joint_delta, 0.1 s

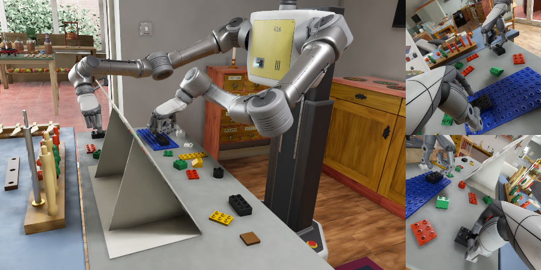R joints 54 35 -32 56 88 -86 -60, 721 -266 23, -15 3 -99, 17 99 0, 5, tips 17 35 122, 19 66 124, 7 47 70, -11 45 62. L joints 55 24 -78 115 19 -88 100, 541 -89 43, -1 -17 -99, -100 4 0, 15, tips 16 -28 122, 18 -73 124, 7 -47 80, -11 -44 71. Torso joints 670. Base. Camera 985 863 414, -52 -79 -33, -85 53 5

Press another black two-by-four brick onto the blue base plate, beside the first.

R499506503515502495511495t501512496i502487495m500500498r500500499 L502508506512506494497499t500500500i500500500m500500500r500500500 B500500500
